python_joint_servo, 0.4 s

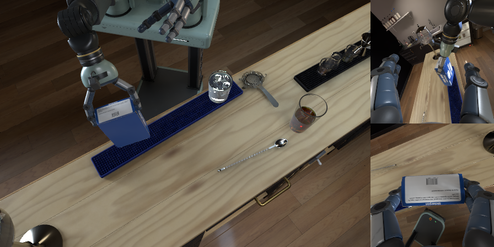R joints -21 117 259 10 -86 84, 719 128 230, 41 34 -84, 50 -86 -11, 106, tips 0 -61 146, 12 62 147, -12 62 147. L joints 27 134 72 56 -79 18, 570 214 403, 83 -49 -27, -56 -64 -53, 126, tips 0 75 146, 12 -74 147, -12 -74 147. Torso joints 671. Camera 1044 407 871, -46 -12 -88, -23 97 -1
right.servo_j([-0.360, 2.039, 0.259, 0.176, -1.499, 1.472])
right.gripper.move(0.106)
right.move_thumb(0.000, -0.061, 0.146)
right.move_index(0.012, 0.062, 0.147)
right.move_middle(-0.012, 0.062, 0.147)
left.servo_j([0.478, 2.330, 0.072, 0.985, -1.386, 0.314])
left.gripper.move(0.126)
left.move_thumb(0.000, 0.075, 0.146)
left.move_index(0.012, -0.074, 0.147)
left.move_middle(-0.012, -0.074, 0.147)
torso.move(0.671)

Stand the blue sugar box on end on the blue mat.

right.servo_j([-0.362, 1.982, 0.253, 0.222, -1.489, 1.164])
right.gripper.move(0.092)
right.move_thumb(0.000, -0.037, 0.147)
right.move_index(0.012, 0.038, 0.149)
right.move_middle(-0.012, 0.040, 0.148)
left.servo_j([0.480, 2.330, 0.071, 0.988, -1.387, 0.311])
left.move_index(0.012, -0.073, 0.147)
